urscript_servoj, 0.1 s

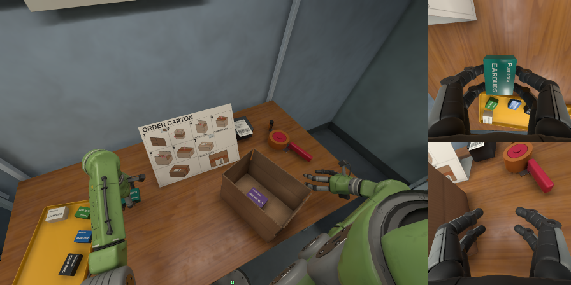R joints 67 -12 53 57 90 -121 65, 406 -492 114, 66 33 -68, 22 -94 -25, 56, tips 18 -36 146, 18 36 147, -18 36 147, -18 -36 147. L joints 7 -29 72 67 47 -135 48, 454 260 124, 6 7 -100, -99 -11 -7, 45, tips 18 30 146, 18 -31 146, -18 -31 146, -18 30 146. Torso joints 721. Base. Camera 108 -15 803, 63 -11 -77, -18 -98 0
servoj([1.1688, -0.2087, 0.9190, 1.0014, 1.5638, -2.1201, 1.1350]) # right
rq_move(143) # right
set_thumb([0.018, -0.036, 0.146]) # right
set_index([0.018, 0.036, 0.147]) # right
set_middle([-0.018, 0.036, 0.147]) # right
set_ring([-0.018, -0.036, 0.147]) # right
servoj([0.1259, -0.4999, 1.2582, 1.1679, 0.8126, -2.3532, 0.8429]) # left
rq_move(164) # left
set_thumb([0.018, 0.030, 0.146]) # left
set_index([0.018, -0.031, 0.146]) # left
set_middle([-0.018, -0.031, 0.146]) # left
set_ring([-0.018, 0.030, 0.146]) # left
set_torso([0.721])
set_base([0.000, 0.000, 0.0000])

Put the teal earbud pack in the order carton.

servoj([1.1692, -0.2083, 0.9188, 1.0008, 1.5646, -2.1206, 1.1348]) # right
set_middle([-0.018, 0.036, 0.146]) # right
servoj([-0.0026, -0.5060, 1.2865, 1.1701, 0.8125, -2.3312, 0.8754]) # left
rq_move(193) # left
set_thumb([0.018, 0.024, 0.145]) # left
set_index([0.018, -0.021, 0.144]) # left
set_middle([-0.018, -0.021, 0.144]) # left
set_ring([-0.018, 0.020, 0.144]) # left
set_base([0.000, 0.000, 0.0001])
